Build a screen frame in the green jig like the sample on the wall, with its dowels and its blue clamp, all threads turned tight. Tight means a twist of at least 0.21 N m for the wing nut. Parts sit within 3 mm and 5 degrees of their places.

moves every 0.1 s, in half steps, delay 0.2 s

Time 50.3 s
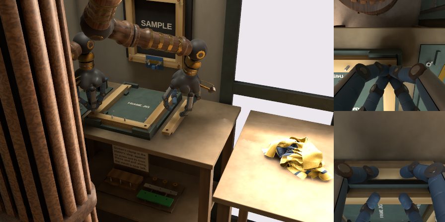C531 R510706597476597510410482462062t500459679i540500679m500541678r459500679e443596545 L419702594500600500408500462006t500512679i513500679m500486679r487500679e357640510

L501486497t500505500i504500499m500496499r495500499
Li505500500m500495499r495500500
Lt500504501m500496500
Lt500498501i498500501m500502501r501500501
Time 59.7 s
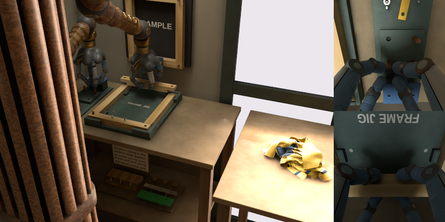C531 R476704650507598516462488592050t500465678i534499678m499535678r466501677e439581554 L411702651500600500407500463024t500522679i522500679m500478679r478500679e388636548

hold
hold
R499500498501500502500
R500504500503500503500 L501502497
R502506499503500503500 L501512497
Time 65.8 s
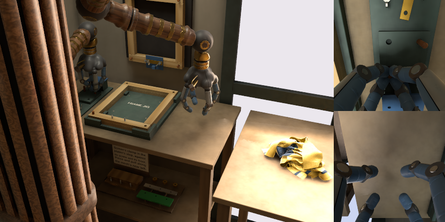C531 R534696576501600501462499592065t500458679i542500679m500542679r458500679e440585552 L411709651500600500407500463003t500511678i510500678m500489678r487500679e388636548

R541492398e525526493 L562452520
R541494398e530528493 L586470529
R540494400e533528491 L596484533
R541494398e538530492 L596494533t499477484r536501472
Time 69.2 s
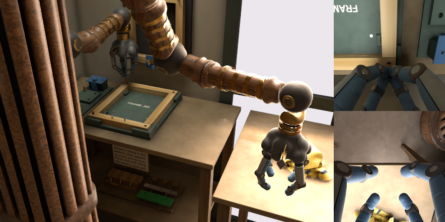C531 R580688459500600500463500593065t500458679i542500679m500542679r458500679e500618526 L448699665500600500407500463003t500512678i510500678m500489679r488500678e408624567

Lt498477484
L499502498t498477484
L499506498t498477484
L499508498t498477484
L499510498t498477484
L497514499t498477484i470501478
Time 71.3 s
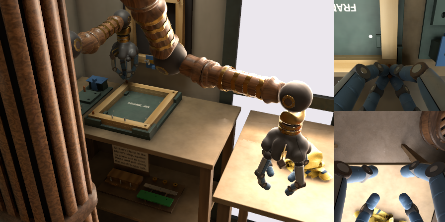C531 R580688460500600500463500593065t500458679i542500679m500542679r458500679e500618526 L449701665500600500407500463008t500514678i513500679m500486679r485500679e408624567

L499496498m500496501
Li502500501
Lt500496500i496500500m500504500r504500500
Lm500506499
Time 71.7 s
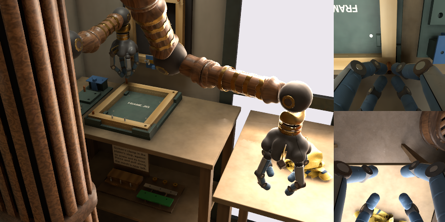C531 R580688459500600500463500593065t500458679i542500679m500542679r458500679e500618526 L448699665500600500407500463019t500519678i519500678m500480679r481500678e409623567

Lt500496500i495500500r505500500
Lt500496500i495500500m500505500r505500500
Lt500496500i495500500m500504500r505500500
Lt500496500i495500500m500504500r505500500
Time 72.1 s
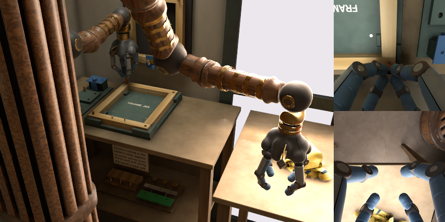C531 R580688459500600500463500593065t500458679i542500679m500542679r458500679e500618526 L448699665500600500407500463010t500515678i516500679m500485679r485500679e409623567

Lt500496500i494500500m500506500r506500500
Lt500495500i494500499r506500499
Lt500494500i493500499m500507499r506500499
Lt500495498i492500496m500508496r508500496
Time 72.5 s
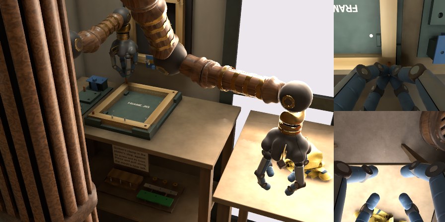C531 R580688459500600500463500593065t500458679i542500679m500542679r458500679e500618526 L448699665500600500407500463005t500512679i512500680m500487680r488500680e409623567

L497500499t500493496i489500495m500510495r511501495
L497504499t500491495i485501494m500514493r515500495
L497512499
L497524499r514500494
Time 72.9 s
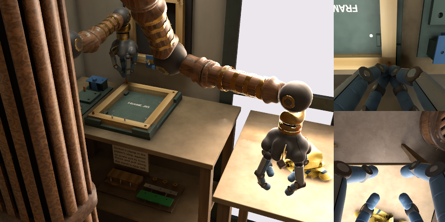C531 R580688459500600500463500593065t500458679i542500679m500542679r458500679e500618526 L448699665500600500407500463002t500510680i511500681m500489681r489500681e409623567

L497540497i486500493
L496550495
L496556495
L494550496
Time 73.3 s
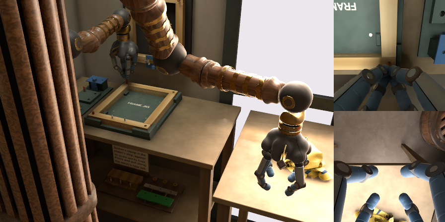C531 R580688459500600500463500593065t500458679i542500679m500542679r458500679e500618526 L449700665501600502407501463001t500510680i510500682m500489682r490500683e409623568

L494540496
hold
hold
hold
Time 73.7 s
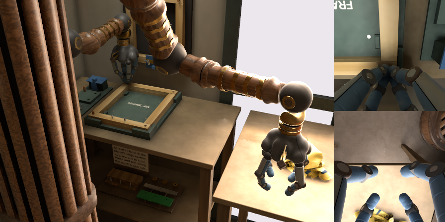C531 R580688459500600500463500593065t500458679i542500679m500542679r458500679e500618526 L449705665501600502407501463000t500509680i510500682m501490681r490501683e409623568

L494522496
L494512496
L494486496
L491458495t500494497i489500495m499510495r511500495
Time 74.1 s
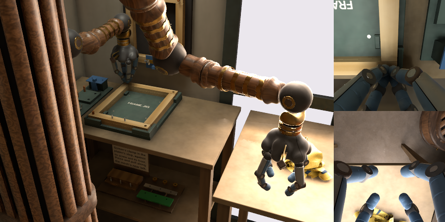C531 R580688459500600500463500593065t500458679i542500679m500542679r458500679e500618526 L449705665501600501407501463000t500509680i510500682m501490681r490500683e409623569

L473442495t500498499i496500497m499504498r504500497
L451448489t500501499i500500497m500500498r500500497
L423470485t500506499i504500497m500496498r496500496
L405488484t500513500i508500496m500491497r492500496
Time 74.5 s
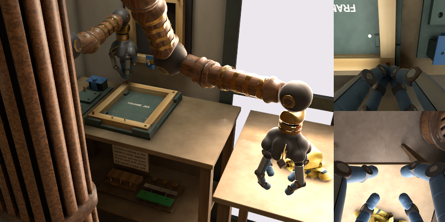C531 R580688460500600500462500593065t500458679i542500679m500542679r458500679e500618526 L447698665500600501407501463001t500509680i511499683m500489682r489500683e408624566

L396498484t500511500i509500498m500490499r491500498
L396500484498498501500
L396502484m500496500r496500500
L399508485t500500499
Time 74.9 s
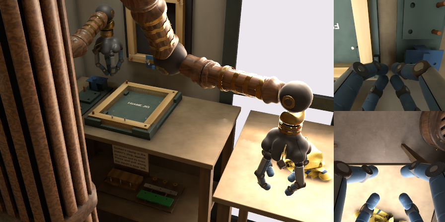C531 R580688459500600500463500593065t500458679i542500679m500542679r458500679e500618526 L428694661501600501407501463018t500520680i518500679m500482679r482500679e399630560

L403522485
L414536484
L437536487
L464524494
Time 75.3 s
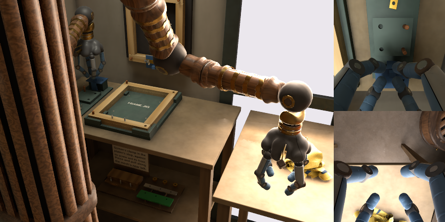C531 R580688459500600500463500593065t500458679i542500679m500542679r458500679e500618526 L404698658500600500408500462023t500521679i522500679m500479679r479500679e388634554

L486512498
hold
hold
hold
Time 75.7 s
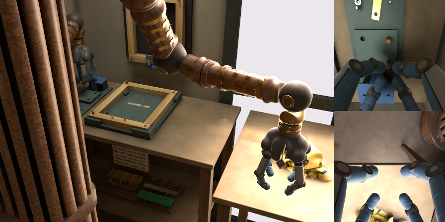C531 R580688459500600500463500593065t500458679i542500679m500542679r458500679e500618526 L397702657500600500407500462023t500521679i522500679m500479679r479500679e387635553

hold
hold
hold
L499502498
L499512498
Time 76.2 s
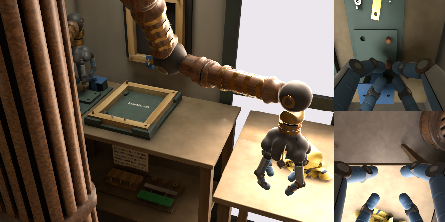C531 R580688459500600500463500593065t500458679i542500679m500542679r458500679e500618526 L397702657500600500408500462023t500521679i522500679m500479679r479500679e387635553

L499522498
L499528498
L499530498t500498500i496500499m500502500r503500500
L499522498t500496500i494500499m500504500r505500500
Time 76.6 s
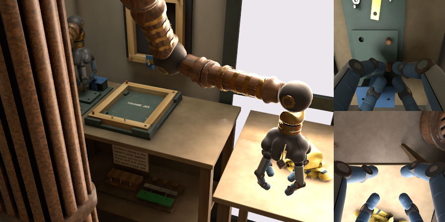C531 R580688459500600500463500593065t500458679i542500679m500542679r458500679e500618526 L397707657500600500408500462023t500521679i522500679m500479679r479500679e386635553

L499512498t500496500m500504500
Lt500496500i495500500m500505500r505500500
Lt500496500i495500500m500505500r505500500
Lt500496500i495500500m500505500r505500500
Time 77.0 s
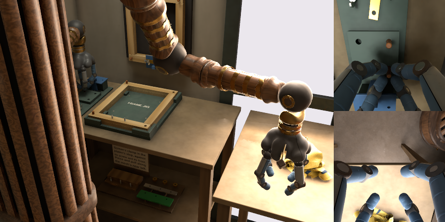C531 R580688459500600500463500593065t500458679i542500679m500542679r458500679e500618526 L397710657500600500408500462016t500518679i517500679m500482679r483500679e386635553

Lt500496500i495500500m500505500r506500500
Lt500496501i499500500m500505500r501500500
Lt500499500i497500499m500502499r503500499
Lt500491494i484500490m500515490r516500490
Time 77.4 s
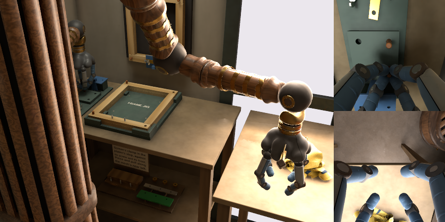C531 R580688459500600500463500593065t500458679i542500679m500542679r458500679e500618526 L397710657500600500408500462008t500513679i513500680m500486680r487500680e386635553

Lt500482487i472500480m500527480r529500480
Lt500476483i465500473m500535473r536500472
L497492499t500478484m500533475r535500473
L499480498i467501475
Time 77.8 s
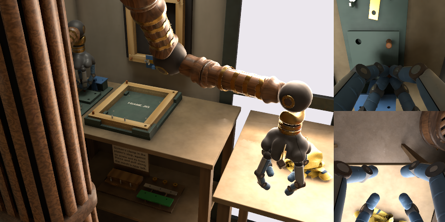C531 R580688459500600500463500593065t500458679i542500679m500542679r458500679e500618526 L397710657500600500408500462003t500512678i511500678m500488678r488500679e386635553

L503456497r534500474
L511436495
L534426493e521496508
L561426490
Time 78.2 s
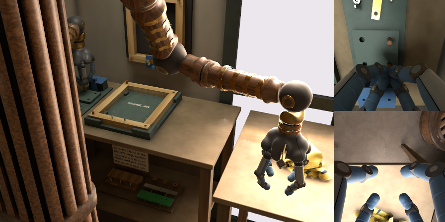C531 R580688460500600500463500593065t500458679i542500679m500542679r458500679e500618526 L398703656500600500408500462003t500511677i511500678m500489678r489500679e386635552

L583438489
L595456486
L600476483
L600492483
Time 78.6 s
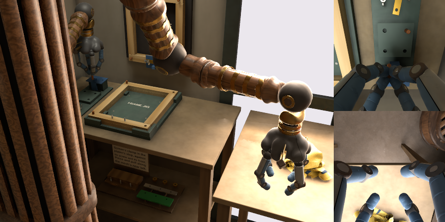C531 R580688459500600500463500593065t500458679i542500679m500542679r458500679e500619526 L412689655500600501408500462003t500511677i511500678m500489678r489500679e391635553

L600498483
L600498483
L601498485
L598500484
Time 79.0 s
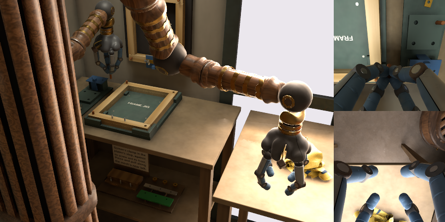C531 R580688459500600500463500593065t500458679i542500679m500542679r458500679e500619526 L438687651499600500408499462003t500511677i511500678m500489678r489500678e400632554

L598498484
L598498484
L601496485e555472515
L598498484e557470514
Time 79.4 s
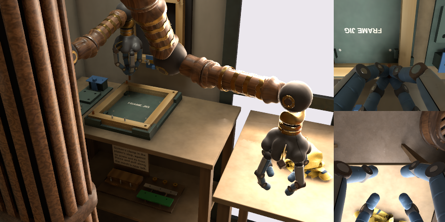C531 R580688459500600500463500593065t500458679i542500679m500542679r458500679e500619526 L457688648499600500408499462003t500511677i511500678m500489678r489500678e406629556

L598498484e555468515
L598498484
L598496484
L596498485m501532476r534499474
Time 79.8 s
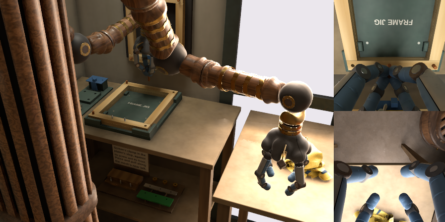C531 R580688459500600500463500593065t500458679i542500679m500542679r458500679e500618526 L480688644499600500408499462003t500511677i511500678m500489678r489500678e418623559

L586506487
L573516487
L544534491
L515548495
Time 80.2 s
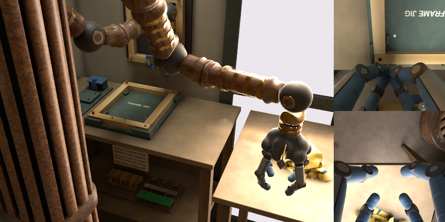C531 R580688459500600500463500593065t500458679i542500679m500542679r458500679e500618526 L501689641499600500408499462003t500511677i511500678m500489678r489500678e430614563

L499542498
L496526500
L496510500
hold
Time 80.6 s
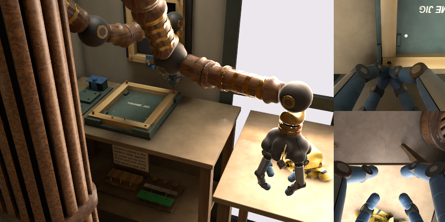C531 R580688459500600500463500593065t500458679i542500679m500542679r458500679e500618526 L505698640499600500408499462003t500511677i511500678m500489678r489500678e434610566

hold
L499500498
L500504500
L498508501
L498510501
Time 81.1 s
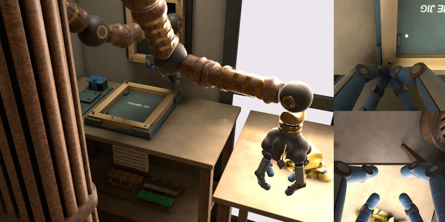C531 R580688459500600500463500593065t500458679i542500679m500542679r458500679e500618526 L506699641500600500408500462003t500511677i511500678m500489678r489500678e434610566

L497512499
L497512499
L495514498
L495514498
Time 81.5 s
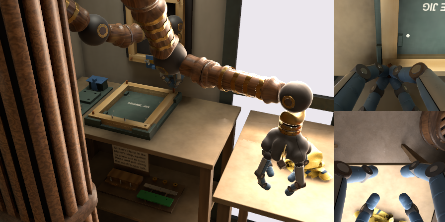C531 R580688459500600500463500593065t500458679i542500679m500542679r458500679e500618526 L506701641500600501408500462003t500511677i511500678m500489678r489500678e434610567

hold
hold
L494504496t500484489i474501482m501525483r527499481
L494498496t500494497i491501495m500509495r510500495
